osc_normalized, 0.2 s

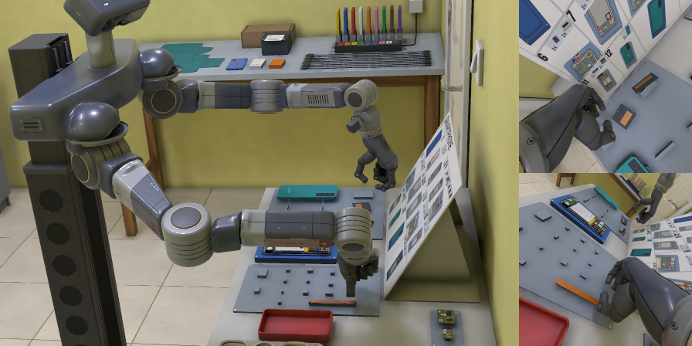R 591 -236 24, -1 3 -100, 1 100 3, 7, tips 17 32 107, 18 64 108, 6 43 74, -10 40 66, -21 39 60. L 613 195 59, -38 6 -92, -89 24 39, 11, tips 18 -28 107, 18 -65 108, 6 -44 74, -10 -40 66, -21 -39 60. Base. Camera 700 -1602 895, -19 90 -40, 98 17 -8

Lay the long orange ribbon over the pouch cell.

[0.049, -0.108, -0.024, -0.001, 0.000, 0.007, 0.86, 0.000, 0.000, 0.000, 0.000, 0.000, 0.000, 0.000, 0.000, 0.000, 0.000, 0.000, 0.000, 0.000, 0.000, 0.000, 0.000, 0.000, 0.000, 0.000, 0.000, 0.000, 0.76, 0.000, 0.000, 0.000, 0.000, 0.000, 0.000, 0.000, 0.000, 0.000, 0.000, 0.000, 0.000, 0.000, 0.000, 0.000, 0.000, 0.000, 0.000]
